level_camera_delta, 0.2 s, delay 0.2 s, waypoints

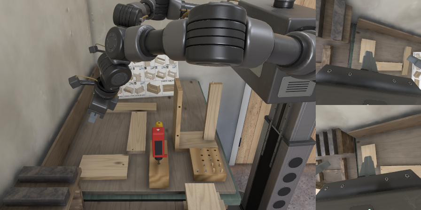R -205 425 809, -41 88 -25, -14 21 97, 0. L -198 427 640, -43 88 22, 7 -21 98, 0. Base. Camera 741, 0 51 86, 100 -1 0

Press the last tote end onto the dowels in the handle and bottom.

R507553500499499500500 L507553500500500500501 B500500500
